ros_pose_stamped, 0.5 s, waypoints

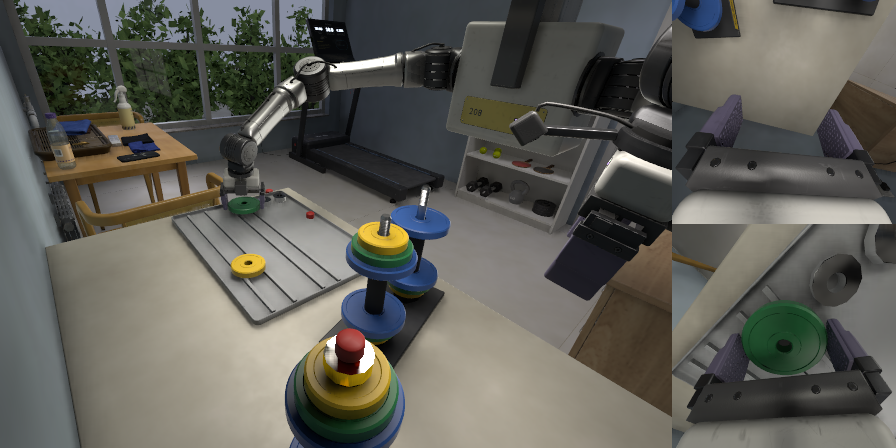R 573 -462 36, -9 -15 -98, -86 51 0, 94. L 605 349 308, 2 -17 -99, -99 -14 1, 94. Base. Camera 977 397 479, -59 -65 -48, -76 65 6
right_pose: {position: {x: 0.5734, y: -0.4619, z: 0.0361}, orientation: {x: 0.493, y: -0.866, z: 0.044, w: 0.075}}
right_gripper: {position: 0.0937}
left_pose: {position: {x: 0.6052, y: 0.3489, z: 0.3076}, orientation: {x: 0.753, y: -0.652, z: 0.063, w: 0.058}}
left_gripper: {position: 0.0940}
base: {forward: 0.0000, left: 0.0000, turn_left: 0.000}

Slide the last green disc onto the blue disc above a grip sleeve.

right_pose: {position: {x: 0.5667, y: -0.4073, z: 0.1167}, orientation: {x: 0.653, y: -0.752, z: 0.059, w: 0.065}}
right_gripper: {position: 0.0540}
left_pose: {position: {x: 0.6062, y: 0.3480, z: 0.3080}, orientation: {x: 0.753, y: -0.652, z: 0.064, w: 0.058}}
base: {forward: 0.0002, left: 0.0000, turn_left: 0.000}
